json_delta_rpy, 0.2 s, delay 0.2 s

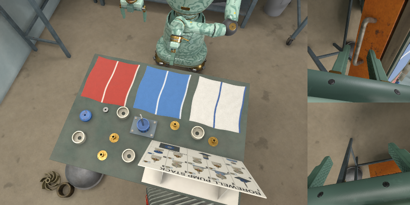R 453 -247 936, 0 0 -100, 0 100 0, 110. L 586 3 774, 70 0 -72, 72 0 70, 34. Base. Camera 1292 109 1821, -38 -13 -92, -25 97 -3

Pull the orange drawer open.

{"left": {"position": {"x": 3.5, "y": -1.0, "z": -3.4}}}
